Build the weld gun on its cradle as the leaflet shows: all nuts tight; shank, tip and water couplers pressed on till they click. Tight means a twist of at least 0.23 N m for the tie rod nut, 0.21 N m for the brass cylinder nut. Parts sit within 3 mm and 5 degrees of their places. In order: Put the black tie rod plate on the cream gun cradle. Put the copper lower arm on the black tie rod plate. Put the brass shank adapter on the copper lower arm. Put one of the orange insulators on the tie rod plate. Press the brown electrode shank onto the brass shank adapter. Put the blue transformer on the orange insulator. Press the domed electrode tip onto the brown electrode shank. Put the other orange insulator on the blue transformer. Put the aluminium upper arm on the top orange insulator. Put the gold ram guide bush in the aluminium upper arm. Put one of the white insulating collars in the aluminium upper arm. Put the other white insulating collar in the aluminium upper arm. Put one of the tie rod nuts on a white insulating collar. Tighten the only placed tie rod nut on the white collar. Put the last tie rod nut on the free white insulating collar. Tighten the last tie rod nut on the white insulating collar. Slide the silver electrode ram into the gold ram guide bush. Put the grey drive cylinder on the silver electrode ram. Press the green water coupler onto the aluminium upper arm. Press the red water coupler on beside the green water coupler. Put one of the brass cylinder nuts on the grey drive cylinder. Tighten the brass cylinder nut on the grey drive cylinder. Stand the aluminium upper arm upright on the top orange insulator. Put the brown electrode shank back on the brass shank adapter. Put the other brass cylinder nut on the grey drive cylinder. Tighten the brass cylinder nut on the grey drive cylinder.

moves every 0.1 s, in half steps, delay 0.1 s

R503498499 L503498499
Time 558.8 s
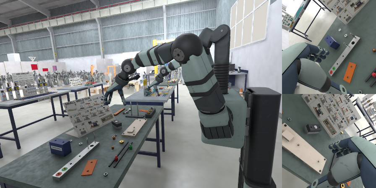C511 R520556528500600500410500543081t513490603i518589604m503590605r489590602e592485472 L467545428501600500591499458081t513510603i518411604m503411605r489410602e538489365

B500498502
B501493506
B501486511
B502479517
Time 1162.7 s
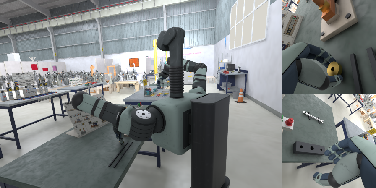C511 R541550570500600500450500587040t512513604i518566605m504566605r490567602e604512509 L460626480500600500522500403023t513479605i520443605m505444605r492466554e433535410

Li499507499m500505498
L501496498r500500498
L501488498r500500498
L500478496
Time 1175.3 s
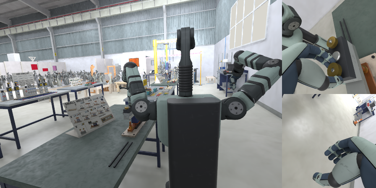C511 R669551519500600500534500594040t512513604i518566605m504566605r490567602e663512431 L476572525500600500479500598027t512481605i520441605m505442606r491464546e484503481

L500500496501394498500t500504499i500496500m500493499
L502498496500394500500m500496500r501501504
L501498498500394500500m500500501r501501505
L499500497501400498500m500502500
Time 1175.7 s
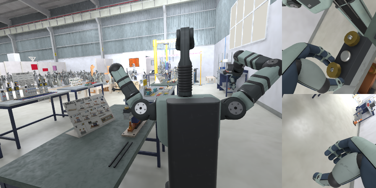C511 R669550519500600500534500594040t512513604i518566605m504566605r490567602e663512431 L476572525500600499415500552037t512485604i520437605m506434605r492466551e464504471

L500498496501424498500r500500503
L499498497500452500500r500500502
L501500498500464500500
L503500499500466500500
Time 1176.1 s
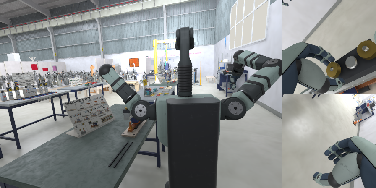C511 R668550519500600500534500594040t512513604i518566605m504566605r490567602e663512431 L475572525500600499400500503036t512485604i520437605m505436605r492466555e453505458

L501498498500468500500e504486479
L496498498500466500500e536462492
L500498496500444500500
L503498495500416500500
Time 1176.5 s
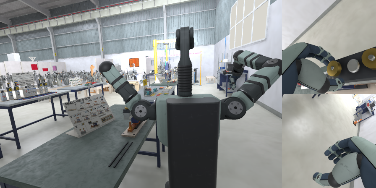C511 R668550519500600500534500594040t512513604i518566605m504566605r490567602e663512431 L475573525499600499403499475036t512485604i520437605m505436605r492466555e454501454

L505496496501402498500
L504494497501396498500
L501496498501394498500
L498498499501392498500e630474493
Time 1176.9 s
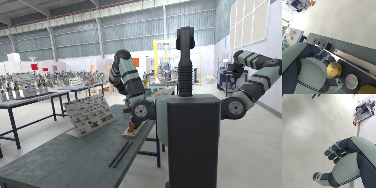C511 R669550519500600500534500594040t512513604i518566605m504566605r490567602e663512431 L476572525500600499445499416036t512485604i520437605m506436605r492466555e478488451

L498500499501392498500
L500500500500394500500
L501500498500394500500e635516509
L499500497500394500500
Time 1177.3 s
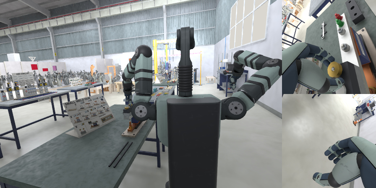C511 R669550519500600500534500594040t512513604i518566605m504566605r490567602e663512431 L476572525500600499523499403036t512485604i520437605m506436605r492466555e505484449

L498500499498394499500e576522514
L497500501500394500500e516510517
L496500500500392500500e481506533
L496500500501392498500e479514554
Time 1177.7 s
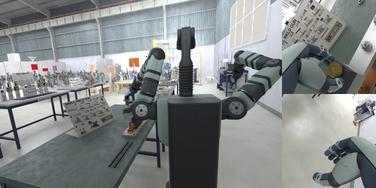C511 R669551519500600500534500594040t512513604i518566605m504566605r490567602e663512431 L476572525499600499586500448036t512485604i520437605m506436605r492466555e522488452

L498500499501394498500
L500500500500394500500
L502500501500394500500
L498500499498396499500
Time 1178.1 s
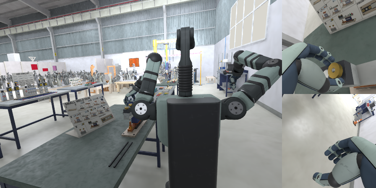C511 R669551519500600500534500594040t512513604i518566605m504566605r490567602e663512431 L476572525500600500596500526036t512485604i520437605m506436605r492466555e520493465

L497500496498426499500
L497502496500470500500
L497500494500494500500
L498498495
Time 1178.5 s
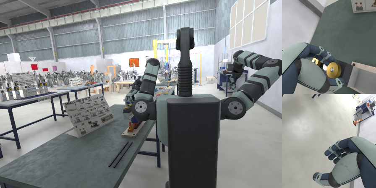C511 R669550519500600500534500594040t512513604i518566605m504566605r490567602e663512431 L476573525500600500576501565036t512485604i520437605m506436605r492466555e519500476

hold
hold
hold
hold
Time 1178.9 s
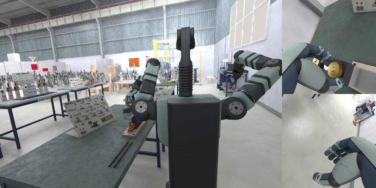C511 R669551519500600500534500594040t512513604i518566605m504566605r490567602e663512431 L476572525500600499576501565036t512485604i520437605m506436605r492466555e519500476

L495500497
hold
hold
hold
L500500500t500498500i500503500m500502500
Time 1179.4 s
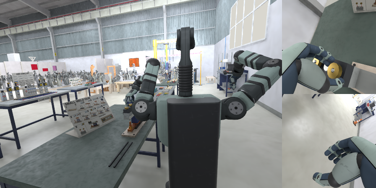C511 R669550519500600500534500594040t512513604i518566605m504566605r490567602e663512431 L476572525500600499576501565036t512485604i520437605m506436605r492466555e519500476

Lt500496500i500505500m500505500
Lt500496500i500505500
Lt500496500i500505500m500505500
Lt500497500i500505500m500505500
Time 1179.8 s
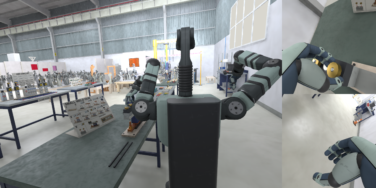C511 R669551519500600500534500594040t512513604i518566605m504566605r490567602e663512431 L476572525500600499576501565029t512482604i520441605m505440605r492466555e519500476

Lt500497500i500501500m500499500
Lt500501501i500502500m500501500
L500500500501508498500t501496499i499504499m500503499r500500499
L499500497500542500500t501490498i499507498m500506498r500500498
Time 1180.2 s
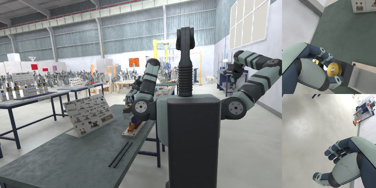C511 R669550519500600500534500594040t512513604i518566605m504566605r490567602e663512431 L476572525500600499577501564026t512481605i520443606m506441605r492466555e519500476

L497500496500580500500t501487496i499509497m499508497r500500497
L497500496500598500500t501488497i499508498
L497500496501600498500t501487497i499508498r500500498
L497500496501600498500m500506499r500500498
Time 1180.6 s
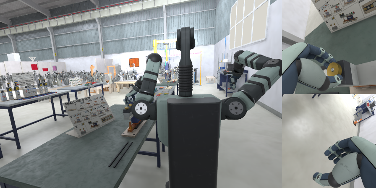C511 R669551519500600500534500594040t512513604i518566605m504566605r490567602e663512431 L476573525500600499599500511023t514479604i520444605m505444604r492466553e520494466

L497500496502600501500t499487497r500500498
L497500496502594501500r500500498
L497502496501590498500e459478457
L497502496501592498500r500500498e482488473
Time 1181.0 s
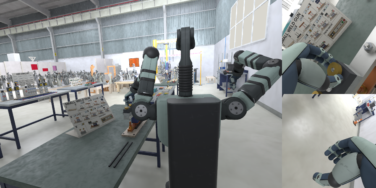C511 R669550519500600500534500594040t512513604i518566605m504566605r490567602e663512431 L476573525500600499581500441022t513479604i520444605m505444605r492466550e515486452

L497502496500596500500e487496491
L497502496500598500500e464498508
L496502495500600500500i499509498r500499499e450502528
L495500497500602500500e448510552
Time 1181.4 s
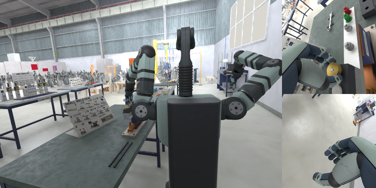C511 R669551519500600500534500594040t512513604i518566605m504566605r490567602e663512431 L476573525500600499522499402022t512478604i520444605m505444605r492466548e509484448

L495500497500602500500e447522572
L495500497500600500500r499499499e442532582
L495502497500600500500
L496502495500602500500
